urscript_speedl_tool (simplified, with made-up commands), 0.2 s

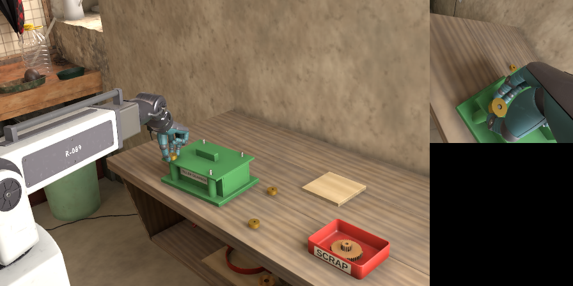R -177 641 1318, 0 100 1, 36 -1 93, 24, tips 18 28 122, 25 65 122, 7 68 123, -8 29 64, -17 31 56. Base. Camera 743, -3 42 91, 100 7 0

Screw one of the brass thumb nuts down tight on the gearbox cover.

speedl(in_tool([-0.004, 0.000, -0.106, 0.00, 0.00, 0.00]), a=5)
rq_move(163)
set_thumb([-0.006, -0.040, -0.004])
set_index([-0.004, 0.039, 0.003])
set_middle([-0.001, 0.028, 0.000])
set_ring([-0.003, 0.000, 0.015])
set_little([-0.003, -0.005, 0.018])
set_base([0.000, 0.000, 0.00])
